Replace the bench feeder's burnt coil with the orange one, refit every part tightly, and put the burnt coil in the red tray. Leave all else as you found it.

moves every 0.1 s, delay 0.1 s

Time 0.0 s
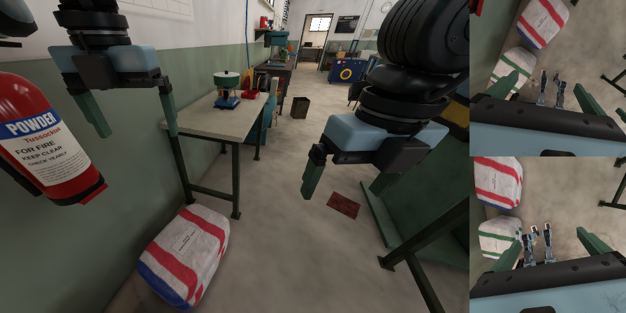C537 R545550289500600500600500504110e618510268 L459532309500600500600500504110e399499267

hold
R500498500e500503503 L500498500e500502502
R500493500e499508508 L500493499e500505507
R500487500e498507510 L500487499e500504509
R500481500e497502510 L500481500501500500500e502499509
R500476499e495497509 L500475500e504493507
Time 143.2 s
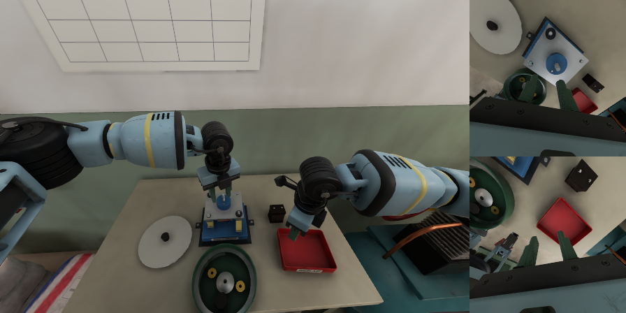C537 R545610305500600500562500578039e620552286 L490600327500600500584500554039e420535300

L495501474499449499500e490491495
L495504474500449499500
L496506475500449500500
L496511476499449500500
L496511478500449500500
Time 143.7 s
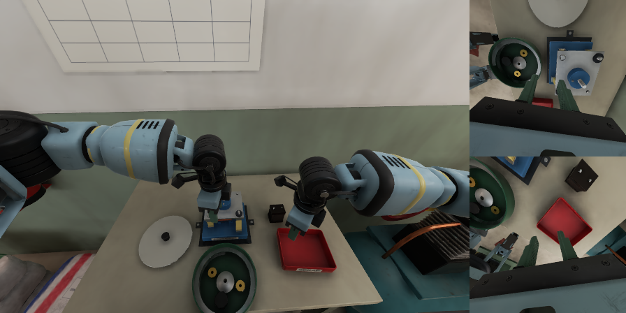C537 R545611305500600500562500578039e620552286 L488602314500600500507500600039e414532298

L495513478500448500500e495497498
L495513477500448500500e496497499
L496513477500448500500e497499499
L496514478500449500500e498502500
L497515481500449499500e498503500
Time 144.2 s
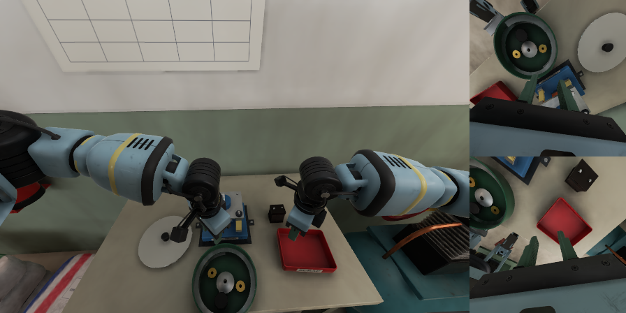C537 R545610305500600500562500578039e620552286 L485609302500600500423500564039e412531297

L497519484500448499500
L497521487500447500500
L498524490499446500500
L499527492499446500500e503517503
L499527493500446500500e503518503
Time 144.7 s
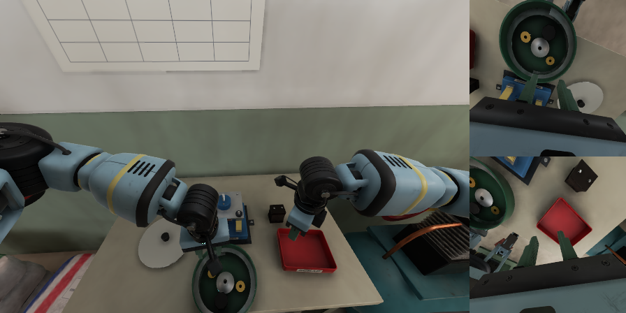C537 R545610305500600500562500578039e620552286 L484621294500600500404500472039e412536298

L499526494500447500500e502521502
L499523494500455500500e500521501
L499517496500466500500e500515500
L499509498500482500500
L500503499500494500500
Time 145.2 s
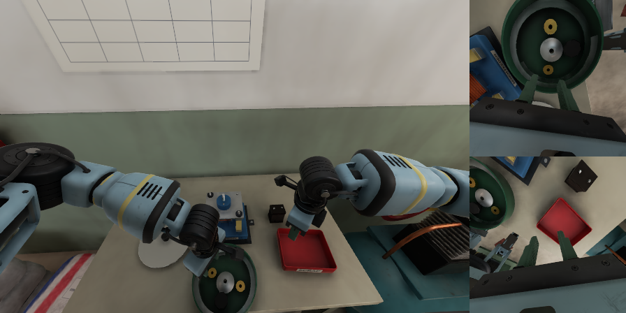C537 R545610305500600500562500578039e620552286 L483632292500600500452500412039e413546298

hold
hold
L500509500
L500519500
L500529500500499500500
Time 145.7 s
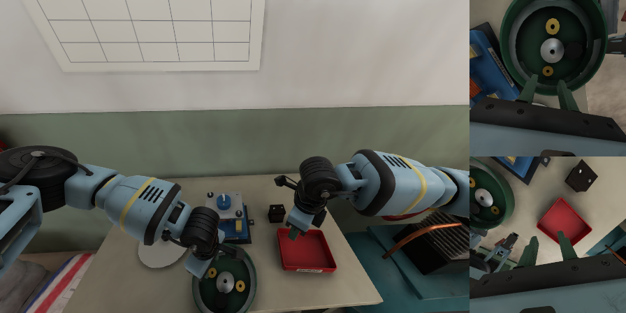C537 R545610305500600500562500578039e620552286 L483635292500600500453500412039e413548299

L500533500
L500530500e502525498
L499523500e498525495
L499513500e497517496
hold
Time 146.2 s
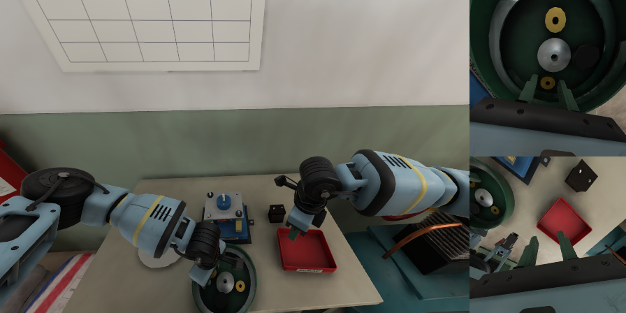C537 R545610305500600500562500578039e620552286 L483650292500600500454500411039e414561298

L500501500
L500500500500500500460
hold
hold
hold
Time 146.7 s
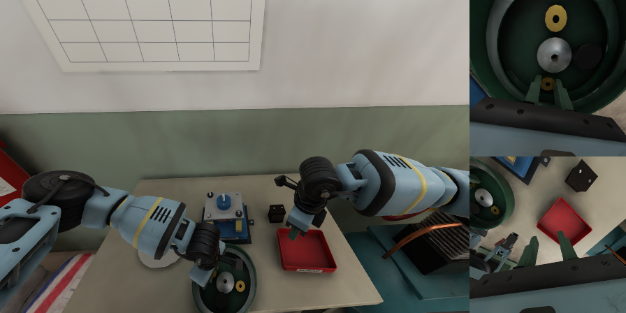C537 R545610305500600500562500578039e620552286 L483650292500600500454500411025e414562297

L500499500
L500495500
L500490500
L500488500
L500489500
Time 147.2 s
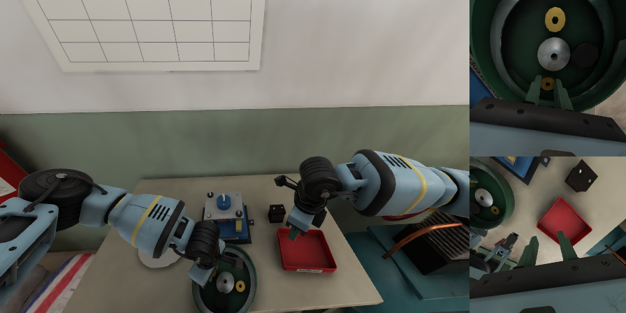C537 R545610305500600500562500578039e620552286 L483647292500600500454500411025e413561297

L500493500
hold
hold
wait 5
L500488500
L500475501
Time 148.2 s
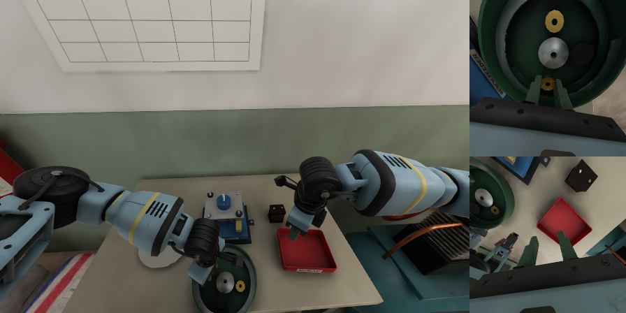C537 R545610305500600500562500578039e620552286 L483645292500600500454500411025e413559297

L500465505500498500500e495476501
R499501499 L499462508500497500500e495473500
R492505495500498500500 L499461515500495500500
R483509490500496499500 L498464521500493500500
R474515485500493499500 L496468527500492500500
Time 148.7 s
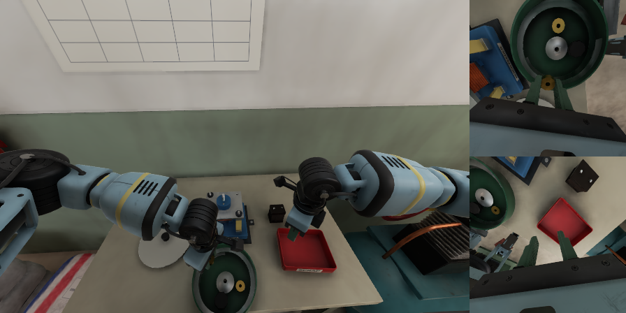C537 R544611304500600500561500579039e619552287 L483628295500600500458500409025e409548297

R467519481500491500500 L496470530500491500500
R463521479500490500500 L496476534500490500500
R462521478500489500500 L497481538500490500500
R463522478500489500500 L496489541500490500500
R463521479500490500500 L496495542500491500500e508497503
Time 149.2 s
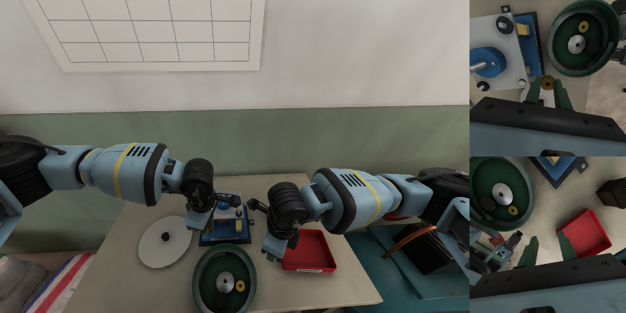C537 R527621294501600500548500588039e603560297 L481613312500600500474500403025e407541296

R463521479500490500500 L496498542501491501500
R465520479500490501500 L498499542501490500500
R471516482500492501500 L500499543501490500500
R479512487500494500500 L502498541500491500500
R489506494 L504496537500492500500
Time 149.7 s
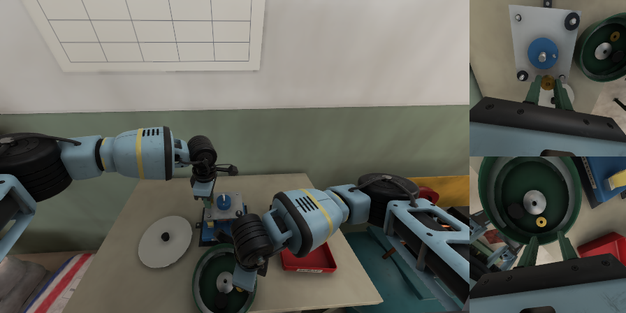C537 R509631283500600500531500595039e583569302 L480612334500600500492500400025e413541299

R497502498 L506496529501494500500
L505497516501496500500
L502499505
hold
hold
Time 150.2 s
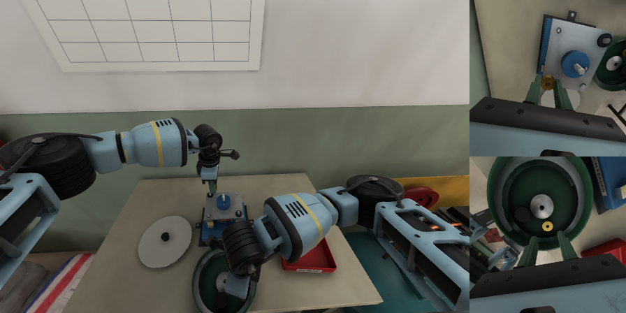C537 R505633281500600500529500596039e579570303 L481610347500600500501500400025e421543301

hold
hold
R500500501
hold
R500500501
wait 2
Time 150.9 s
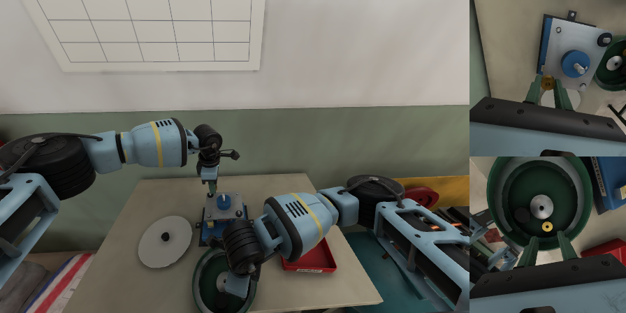C537 R506633282500600500529500596039e579570303 L482610347500600500501500400025e421543301

L493504498
L487508497
L489512498
L496512499
L500508500
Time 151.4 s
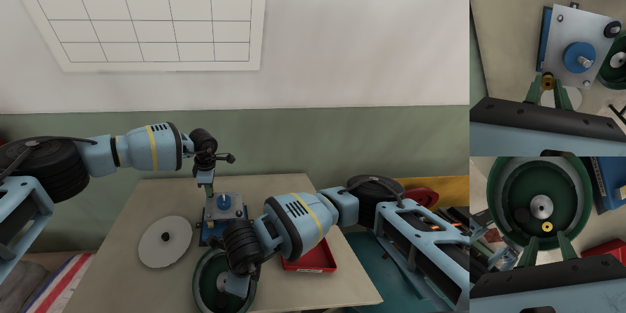C537 R506633282500600500529500596039e579570303 L478614346500600500501500400025e418544300

hold
L500501500
hold
L500501500500504501500
L500501500500523501500
L500501500500544500500
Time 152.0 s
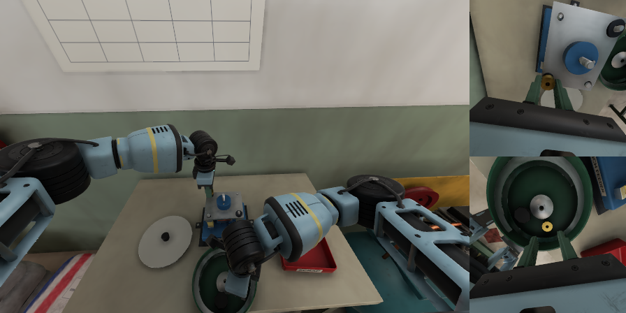C537 R506633282500600500529500596039e579570303 L478615346500600500499500400025e418545300

L500501500500555500500
L500501500500557501500
L500501500500558501500
L500501500500557500500
L500501500500557500500e500499500
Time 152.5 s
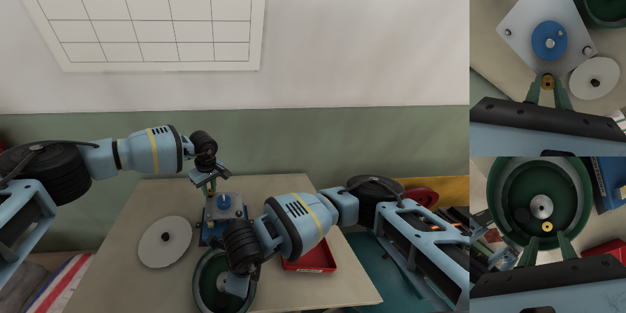C537 R506633282500600500529500596039e579570303 L478615346500600500419500441025e418546300

L499501499500557501500
L499501499500557501500
L499501499500557501500
L499501500500557501500
L499502500500557501500
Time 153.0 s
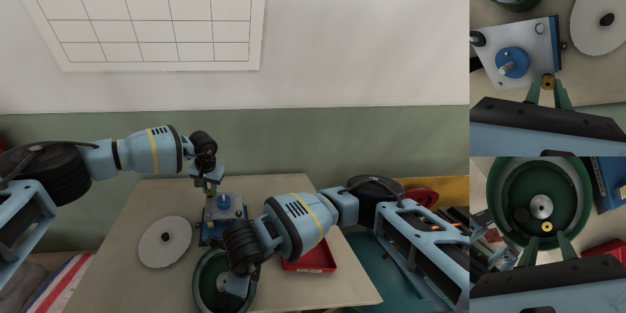C537 R506633282500600500529500596039e579570303 L478615346501600500408500540025e417546300

L499502500500557501500
L499502500500556501500
L499502500500556501500
L499502500500557501500
L499502500500557501500
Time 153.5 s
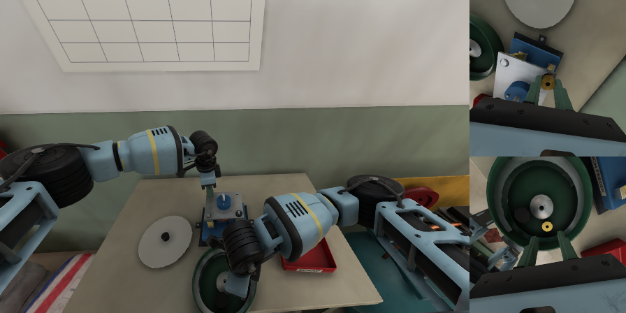C537 R506633282500600500529500596039e579570303 L478615346501600500488501599025e418548300

L499502500500557501500
L499502501500557500500
L499502501500556500500e500498500
L499502501501556501500
L499502501500557501500
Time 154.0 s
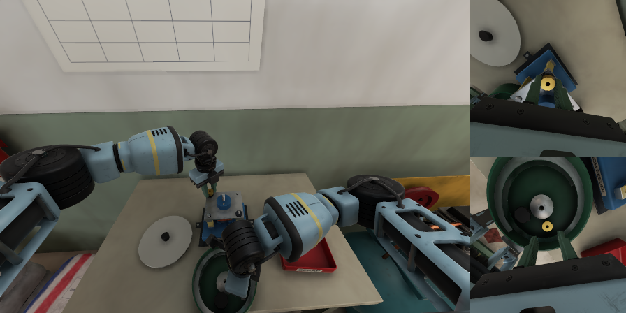C537 R506633282500600500529500596039e579570303 L478615346500600499580500560025e418548300

L499502501500556500500
L500502501500556500500
L500502501500557501500
L500502501500553500500
L500502501500537500500
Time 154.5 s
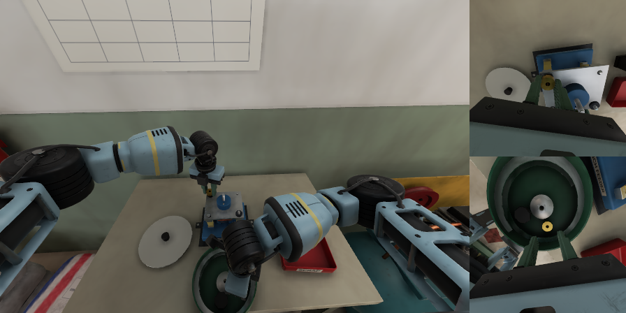C537 R506633282500600500529500596039e579570303 L478615346500600500592500461025e418548300

L500502501500520500510
L500502501500508500509
hold
hold
L500499500500496500500
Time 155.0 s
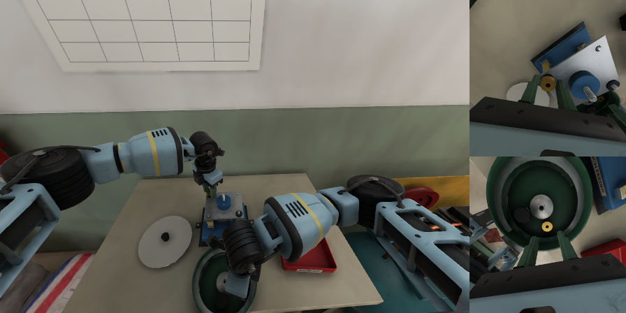C537 R506633282500600500529500596039e579570303 L478616346500600500571500430034e417549300

L500499499500477500500
L500500500500455500500
L500500500500445500500
L500500500500444500500e501496500
L500500500500444500500
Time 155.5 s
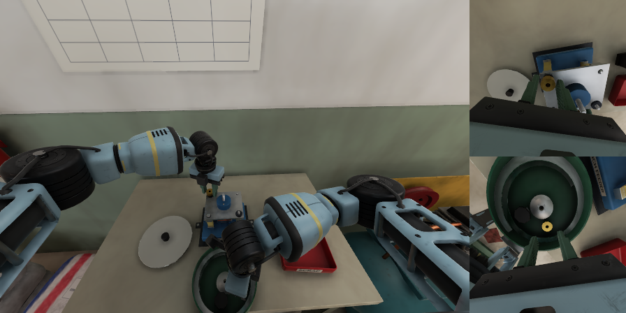C537 R506633282500600500529500596039e579570303 L478616346500600500597500477034e417549300

L500500500501443500500
L500501500500443500500
L500500500500443500500
L500500500500443499500
L500500500501443500500
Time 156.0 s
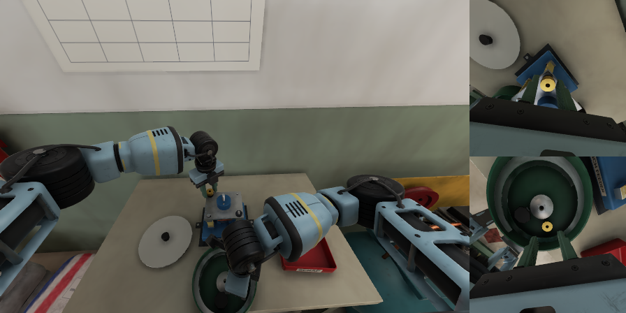C537 R506633282500600500529500596039e579570303 L478616346500600499569501572034e418548300

L500500500500444500500e500496501
Re500497501 L501500500500444500500
L500500500500444500500
L500499500501443500500
R500501499500500500500 L500501500500443500500
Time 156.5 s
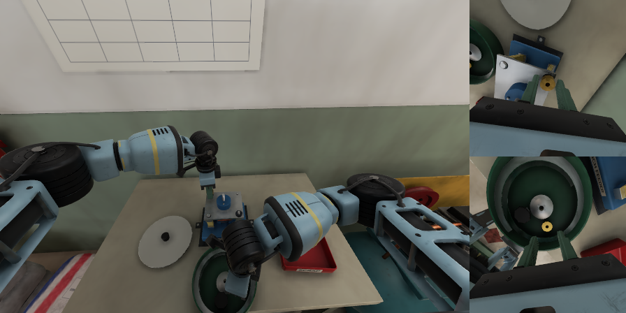C537 R505633282500600500529500596039e579569303 L478615346500600500472500596034e418547300

L500500500500443500500
L500500500501444500500
L500500500501443500500
L500500500500443499500
L500500500500444499500
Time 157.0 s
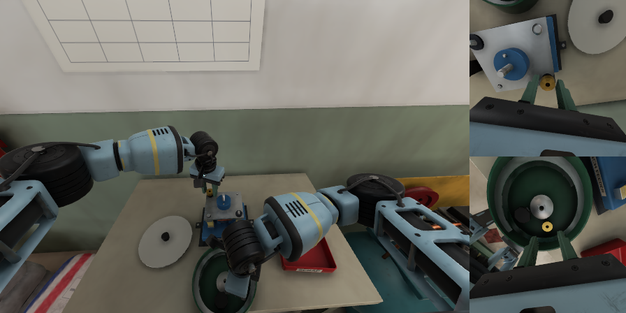C537 R506633282500600500529500596039e579570303 L478616346500600500403500523034e418547300

L499500500500444500500e500496501
L500500500500446500500
L501500500500460500500
L500499500500476500500
L500500500500489500500
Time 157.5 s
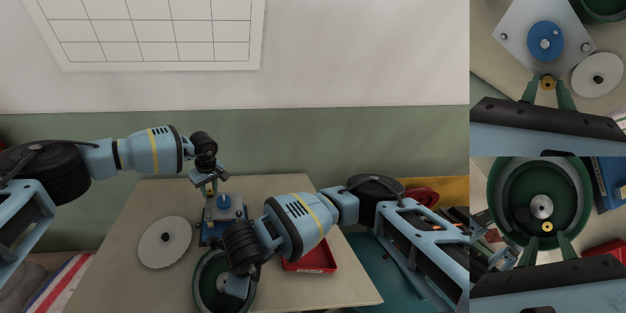C537 R506633281500600500529500596039e579570303 L478615346500600500424500435034e418546300

hold
hold
L500500500500501500466
hold
L500500500500500500500
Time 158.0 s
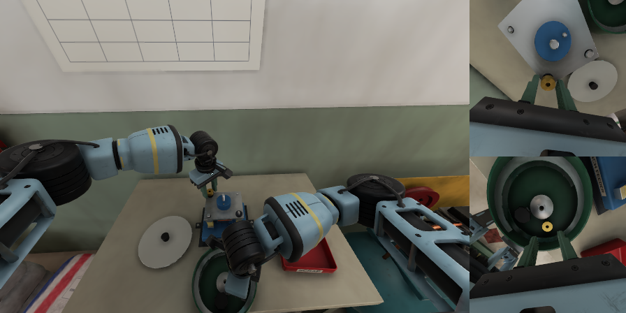C537 R506633281500600500529500596039e579570303 L478615346500600500430500428028e418546300

L500500500
L500500500500504500500
L500500500500523500500
L500500500500544500500
L500500500500554500500
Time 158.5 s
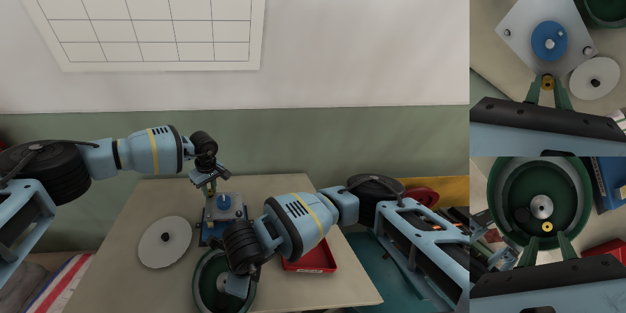C537 R506633281500600500529500596039e579570303 L478615346500600500421500439025e418546300

L500500500500556500500
L500500500500557500500
L500500500500557501500
L500500500500556501500
L500500500500556501500e501498500
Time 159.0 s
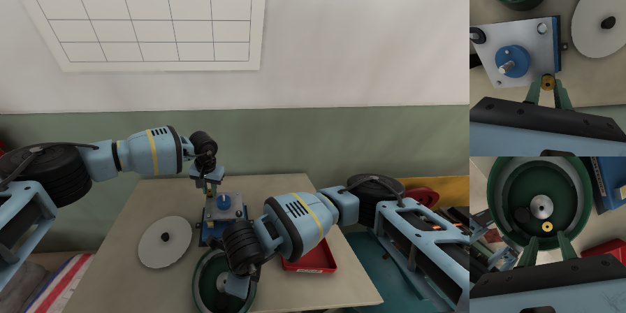C537 R506633281500600500529500596039e579570303 L478615346500600500407500536025e417547300

L500500500500557501500
L500500500500557501500
L500500500500558501500
L499501500500557501500
L499501500500557501500
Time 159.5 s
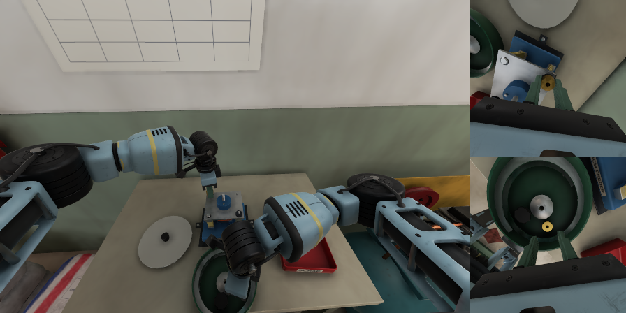C537 R506633282500600500529500596039e579570303 L478615346501600500483500599025e417547300

L500501500500557501500
L500501500500557501500
L500501500500557501500
L500501500500557501500
L500501500500557501500
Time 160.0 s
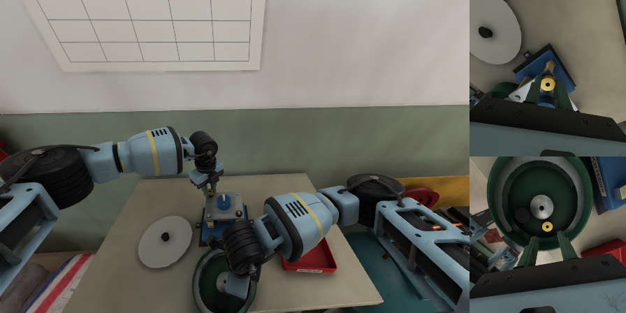C537 R506633282500600500529500596039e579570303 L478615346500600500577500564025e417549300

L500501500500557501500e501497500
L500501500500557501500
L500501500500557501500
L500501500500554501500
L500501500500540501500
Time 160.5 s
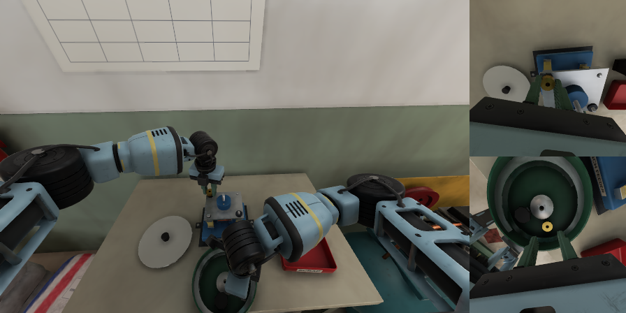C537 R506633282500600500529500596039e579570303 L478615346500600500594499465025e417548300

L500501500500524501500
L500500500501510501500
hold
hold
L500500500500500500510
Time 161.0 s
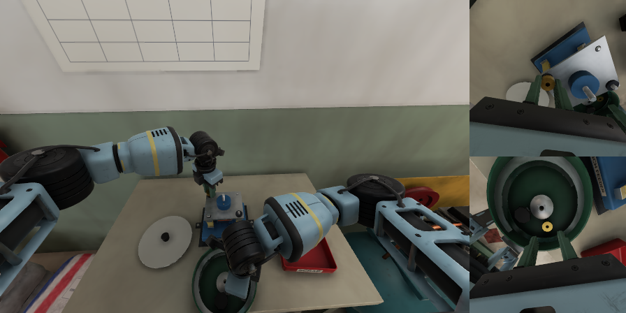C537 R506633281500600500529500596039e579570303 L478615346500600500572500431025e417549300

L500500500500500500509
hold
hold
L500500501501496501500
L500500501500477500500
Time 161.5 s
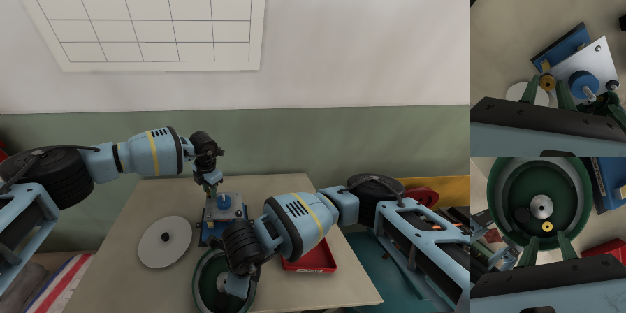C537 R506633282500600500529500596039e579570303 L478615346500600500572499431034e417549300

L500500500500456500500
L500501500500446500500
L500500500500443500500
L500500500500443500500e500497500
L500500500500444500500
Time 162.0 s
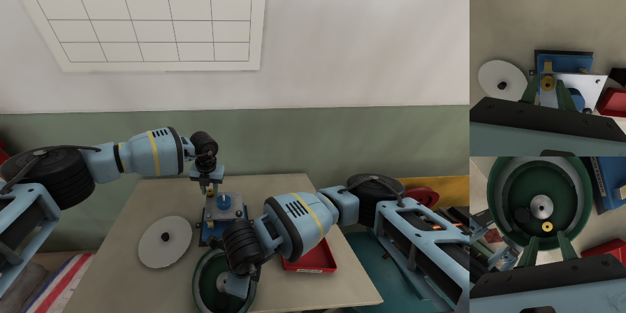C537 R506633282500600500529500596039e579570303 L478616346500600500600500498034e418549300

L500500500501443500500
L500500500501443499500
L500500500500443499500
L500500500500443500500
L500500500500443500500e501496500
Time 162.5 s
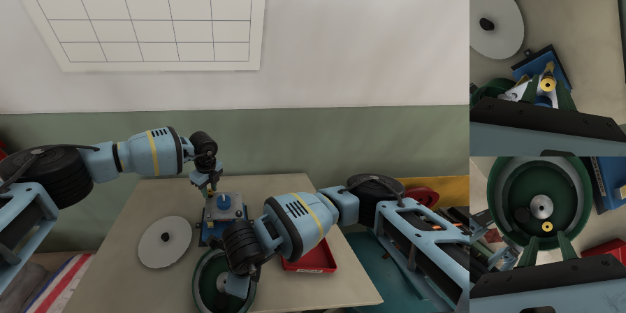C537 R506633281500600500529500596039e579570303 L478616346500600500553500585034e417548300

L500500500500443500500
L500500500500443500500
R500501500 L500501499500444500500
L500500500501443500500
L500500500501443500500
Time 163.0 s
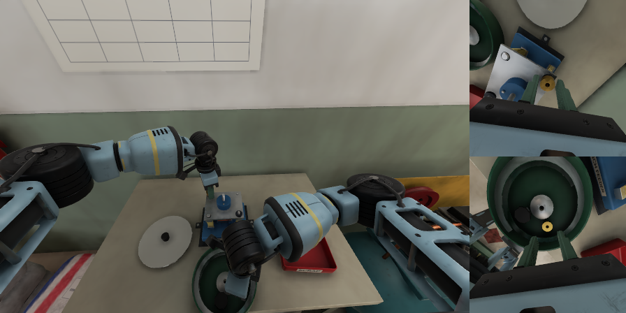C537 R506633282500600500529500596039e579570303 L478616346500600499453500588034e418547300

L500500500500444500500
L500500500500444499500e500496500
L500500500500443499500
L500500500500444500500
L500500500500444500500
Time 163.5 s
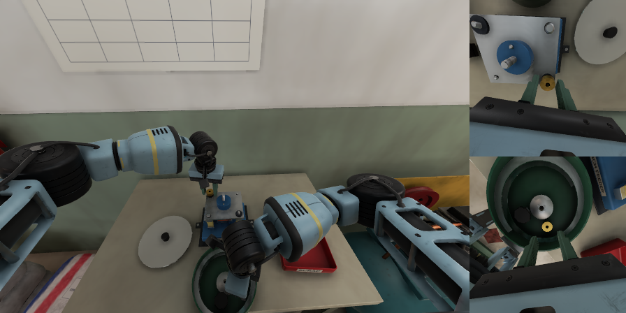C537 R506633282500600500529500596039e579570303 L478616346500600500400500503034e418546300

L500500500500446500500
L500500500500460500500
L500500500500477500500
L500500500500490500500
hold
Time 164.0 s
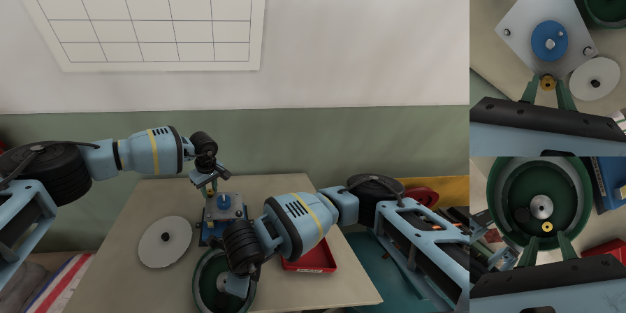C537 R506633282500600500529500596039e579570303 L478616346500600500428500430034e418546300

hold
L500500500500500500466
hold
hold
hold
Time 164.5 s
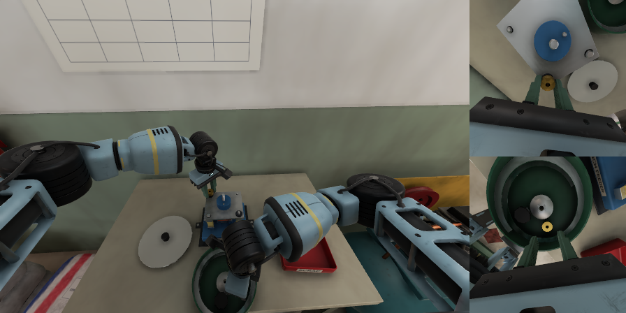C537 R506633282500600500529500596039e579570303 L478616346500600500430500428025e418546300

L500500500500504500500
L500500500500523500500
L500500500500544500500
L500500500500554500500
L500500500500556501500
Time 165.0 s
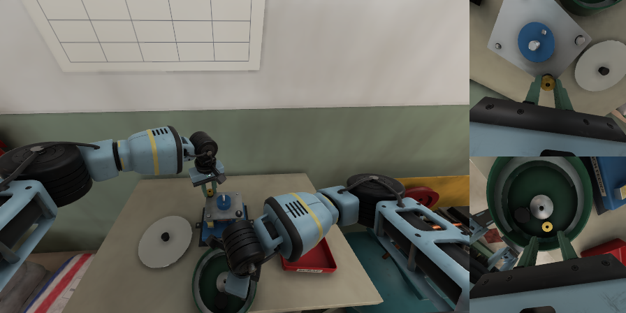C537 R506633282500600500529500596039e579570303 L478616346500600500407500464025e418547300

L500500500500556501500
L500500500500557501500e500498500
L500500500500557501500
L500500500500557501500
L500500500500557501500
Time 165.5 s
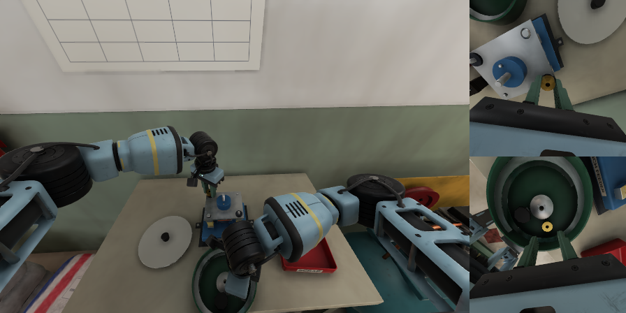C537 R506633282500600500529500596039e579570303 L478616346501600500422501563025e418547300

L499500500500557501500
L499500500500557501500
L499500500500557501500
R500500500 L499500500500557500500
L500500500500557500500
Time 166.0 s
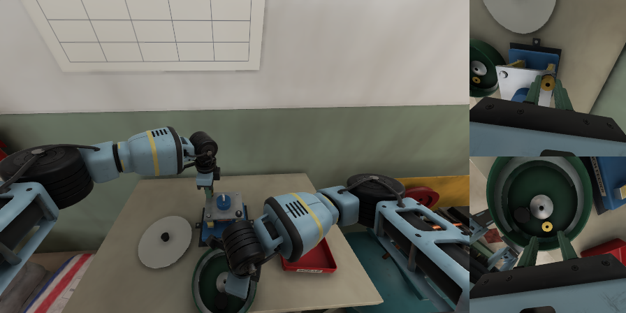C537 R506633282500600500529500596039e579570303 L478616346500600500515500599025e417548300

L499500500500557501500
L499500500500557500500e501497500
L499500500500557500500
L500500500500557501500
L500500501500557501500
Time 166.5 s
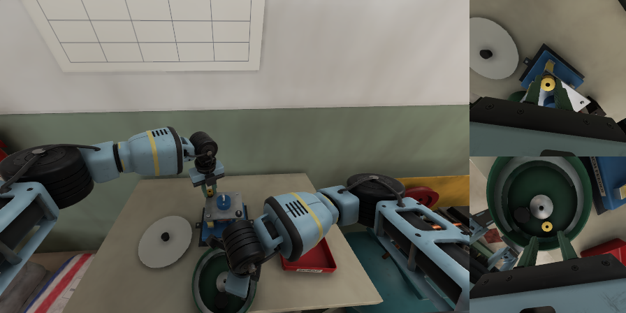C537 R505633282500600500529500596039e579570303 L478616346500600499593500537025e417548300

L500500501500557500500
L500500501500557500500
L500500501500554501500
L500500501500540501500
L500500500500524500500
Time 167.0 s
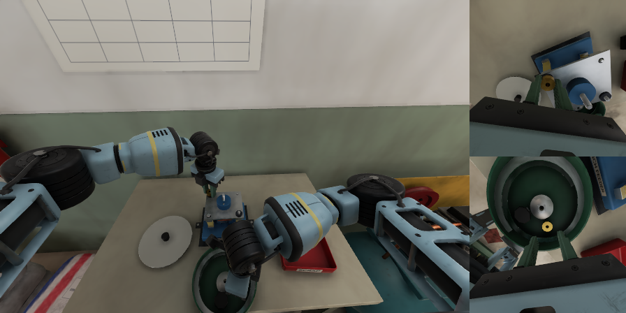C537 R506633282500600500529500596039e579570303 L478616346500600499581500442025e418549300

L500500500501511500500
hold
hold
L500500501500500500510
L500500501500500500509
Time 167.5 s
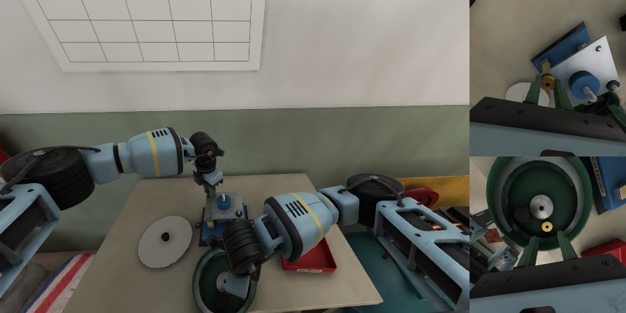C537 R506633282500600500529500596039e579570303 L478616346500600500572500431025e417549300

hold
hold
R500502500 L500500500501496500500
R500509500 L500500499501477500500
R500518500 L500500499500456500500
